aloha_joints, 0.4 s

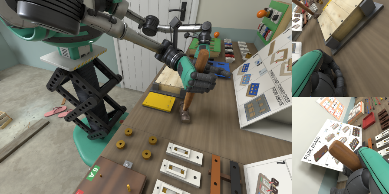R joints 107 23 -123 92 21 -98 -146, 670 -174 995, 100 -2 -8, -3 -99 -11, 10, tips 13 16 124, 21 42 63, 5 40 64, -10 35 61, -21 32 59. L joints 57 32 -32 59 81 -87 -89, 593 248 805, 12 0 -99, 6 100 0, 0, tips 17 -39 106, 19 -51 107, 7 -43 70, -10 -41 62, -21 -40 56. Torso joints 224. Base. Camera 602 -530 1185, -31 72 -62, 92 38 -2
[0.996, 0.564, -0.553, 1.022, 1.410, -1.521, -1.555, 0.00, 0.017, -0.039, 0.106, 0.019, -0.051, 0.107, 0.007, -0.043, 0.070, -0.010, -0.041, 0.062, -0.021, -0.040, 0.056, 1.864, 0.404, -2.140, 1.613, 0.360, -1.705, -2.556, 0.11, 0.013, 0.016, 0.124, 0.021, 0.042, 0.063, 0.005, 0.040, 0.064, -0.010, 0.035, 0.061, -0.021, 0.032, 0.059, 0.224, 0.000, 0.000, 0.000]

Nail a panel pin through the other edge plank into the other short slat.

[0.992, 0.596, -0.534, 1.102, 1.424, -1.558, -1.499, 0.00, 0.017, -0.041, 0.105, 0.019, -0.050, 0.107, 0.007, -0.043, 0.069, -0.010, -0.041, 0.062, -0.021, -0.040, 0.056, 1.863, 0.405, -2.141, 1.612, 0.357, -1.703, -2.553, 0.12, 0.013, 0.016, 0.124, 0.021, 0.043, 0.061, 0.005, 0.041, 0.063, -0.010, 0.038, 0.056, -0.021, 0.033, 0.054, 0.225, 0.000, 0.000, 0.000]
